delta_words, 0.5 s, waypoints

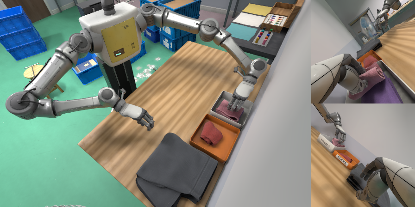R -92 676 415, 35 92 -18, 83 -39 -40, 39, tips 14 23 134, 25 79 135, 7 78 135, -11 80 132. L 364 710 525, -17 96 -22, 56 27 78, 7, tips 17 -43 132, 25 -66 135, 7 -67 135, -11 -62 131. Base. Camera 1601, -5 78 63, 100 7 0

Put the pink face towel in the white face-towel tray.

R right 0t500500500i500500500 L right 15 down 18 away 21 tipaway 0 close 7t500489496i499509497m500504498r500500501 B500500500
